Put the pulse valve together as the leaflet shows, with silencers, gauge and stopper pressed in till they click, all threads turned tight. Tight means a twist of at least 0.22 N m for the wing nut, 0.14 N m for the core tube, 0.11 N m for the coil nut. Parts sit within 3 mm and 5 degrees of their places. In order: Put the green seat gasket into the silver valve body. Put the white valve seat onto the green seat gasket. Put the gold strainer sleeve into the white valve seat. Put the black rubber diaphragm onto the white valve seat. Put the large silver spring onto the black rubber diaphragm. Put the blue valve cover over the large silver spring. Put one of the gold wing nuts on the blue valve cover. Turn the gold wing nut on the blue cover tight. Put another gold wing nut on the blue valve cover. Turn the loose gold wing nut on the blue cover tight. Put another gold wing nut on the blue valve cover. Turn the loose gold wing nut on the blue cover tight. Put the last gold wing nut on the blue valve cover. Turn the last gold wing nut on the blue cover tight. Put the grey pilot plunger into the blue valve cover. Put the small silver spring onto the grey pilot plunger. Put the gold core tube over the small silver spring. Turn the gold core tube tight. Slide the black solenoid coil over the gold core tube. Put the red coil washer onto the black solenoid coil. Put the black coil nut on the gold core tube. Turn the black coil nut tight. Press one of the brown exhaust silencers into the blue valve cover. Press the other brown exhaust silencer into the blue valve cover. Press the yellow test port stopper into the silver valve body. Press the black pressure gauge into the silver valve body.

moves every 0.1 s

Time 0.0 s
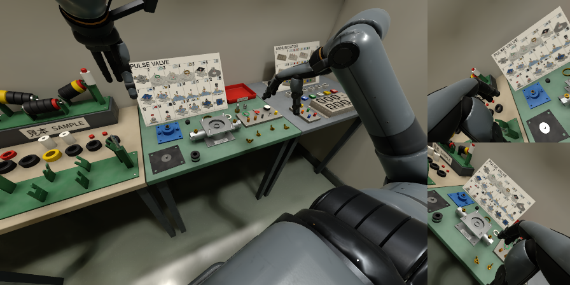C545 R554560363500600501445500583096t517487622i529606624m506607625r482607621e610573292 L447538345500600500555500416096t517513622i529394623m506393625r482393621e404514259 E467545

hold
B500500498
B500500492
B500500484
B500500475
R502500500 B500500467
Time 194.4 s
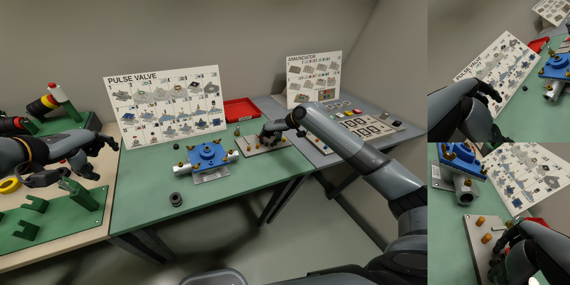C545 R562620379500600501414499551014t516525624i525568625m506544575r487540566e612578284 L428576315502598519491519402046t517496624i527411625m506456575r487460566e388516203 E492545

hold
Rt501506500i500496500
hold
Ri499496500
Rt500505500i500496500
Rt500504500i500496500
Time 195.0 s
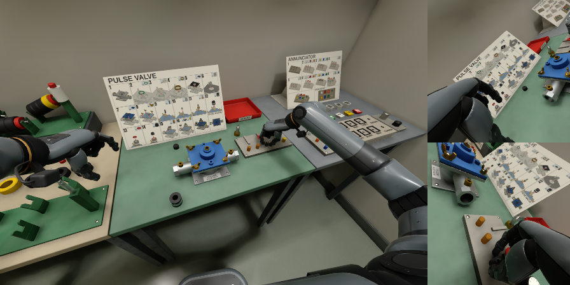C545 R562620379500600501414499551004t517532624i525562625m506544575r487540566e612578284 L428576315502598519491519402046t517496624i527411625m506456575r487460566e388516203 E492545

Rt500504500i500495500
Rt500504500i500495500
Rt500504500i500495500
Rt500502499i500498499
Rt501505498i500495498m500500499r500500499
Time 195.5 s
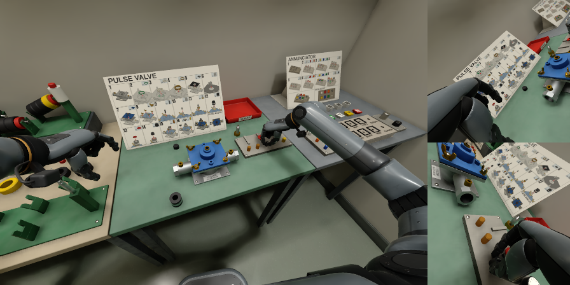C545 R562620379500600501414499551000t517535624i525559625m506544575r487540566e612578284 L428576315502598519491519402046t517496624i527411625m506456575r487460566e389516203 E492545

Rt501509497i499492497m500500497r500500497
Ri499492497
Ri499491497m500500497r500500497
Rt502509498m500500497r500500497
Ri499491497m500500497
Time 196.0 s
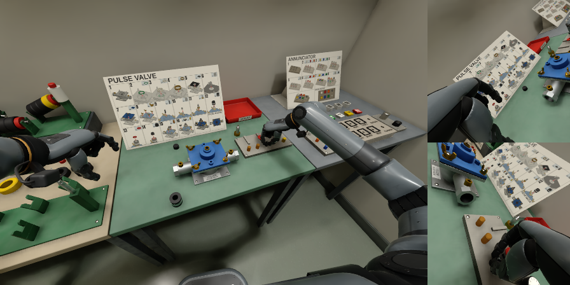C545 R562620379500600501414499551000t516536623i524558625m506544570r487541562e612578284 L428576315502598519491519402046t517496624i527411625m506456575r487460566e388516203 E492545

Rt503509497m500500497r500500497
Rm500500497r500500497
R500498500t503509497i499490496m500500497
R500495500m500500497r500501498
R500492500
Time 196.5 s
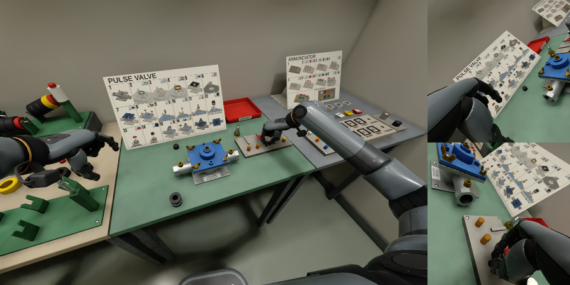C545 R562619379500600501414499551000t516537623i524557625m506544566r487541558e612578284 L428576315502598519491519402046t517496624i527411625m506456575r487460566e388516203 E492545

R500491500m500501498r500501498
R497487499
R492480497
R483476493
R471475489e502491503
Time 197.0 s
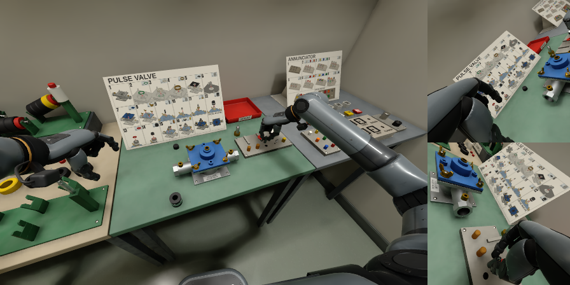C545 R556610377500600501414499551000t516537623i524557625m506545564r487542557e613575285 L428576315502598519491519402046t517496624i527411625m506456575r487460566e388516203 E492545

R463475485
R460477484
R458479483
R457480483
R457480483
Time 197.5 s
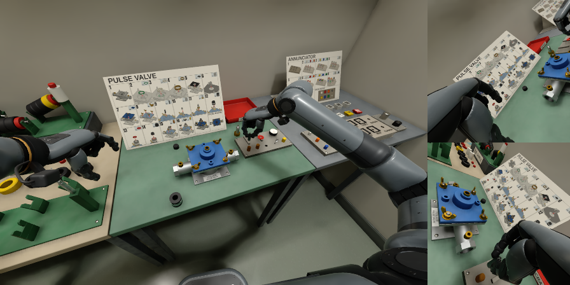C545 R534598367500600501414500552000t516537623i524557624m506545564r487542557e612573289 L428576315502598519491519402046t517496624i527411625m506456575r487460566e388516203 E492545

R457480482
R458480483
R458480483
R456480482
R456482482t504509497m500500499r500501500
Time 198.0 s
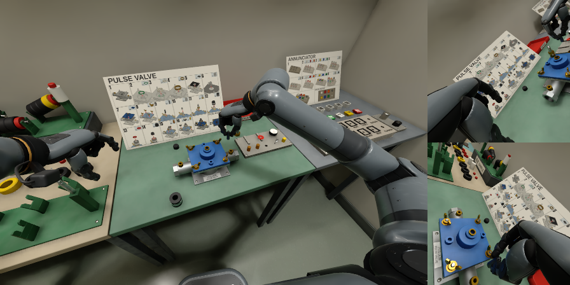C545 R512587357500600501414500552000t516537623i524557624m506545564r487542557e604573298 L428576315502598519491519402046t517496624i527411625m506456575r487460566e388516203 E492545

R457487482
R458494483
R466503486
R478513491
R490515496
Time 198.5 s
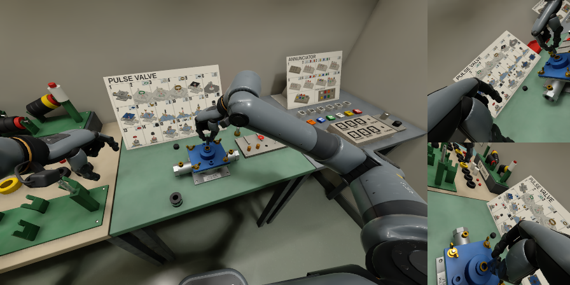C545 R495588350500600501414500552000t517536623i524557624m506545563r486543557e593574307 L428576315502598519491519402046t517496624i527411625m506456575r487460566e389516203 E492545

R498509498
hold
hold
hold
hold
hold
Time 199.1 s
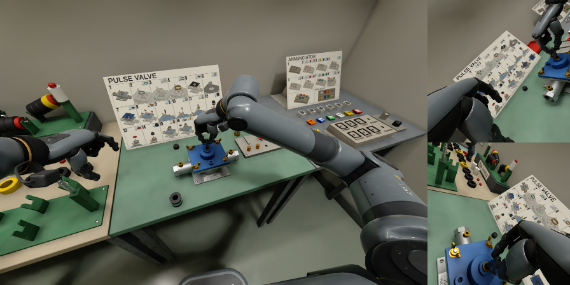C545 R494590350500600501414499552000t517536623i524557624m506545563r486543557e593575306 L428576315502598519491519402046t517496624i527411625m506456575r487460566e389516203 E492545

R501500501
hold
hold
hold
R501501499501500500500
R501503498503500502500
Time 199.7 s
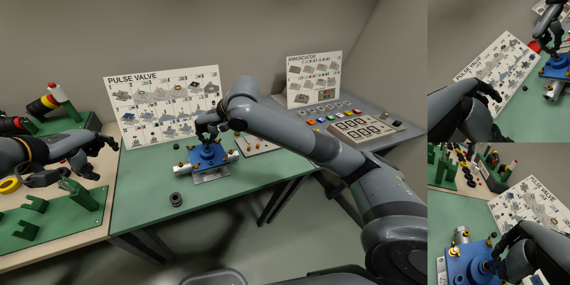C545 R495590350499600502414499552000t517536623i524557624m506545563r486543557e593576306 L428576315502598519491519402046t517496624i527411625m506456575r487460566e389516203 E492545

R501504498504500503500
R501504499
R500503500
R499502500 L500500500
R500502500
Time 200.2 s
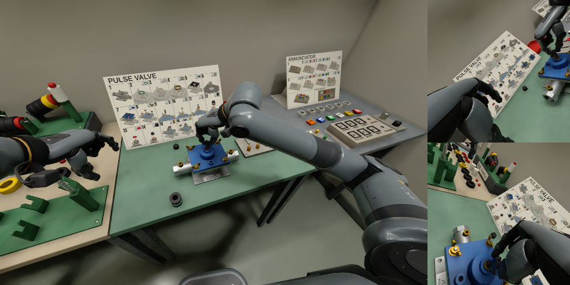C545 R495592350497600505414495551000t517536623i524557624m506545563r486543557e595577304 L428576315502598519491519402046t517496624i527411625m506456575r487460566e389516203 E492545

R500503500
R500503500
R500504499
R500504500
R500504500
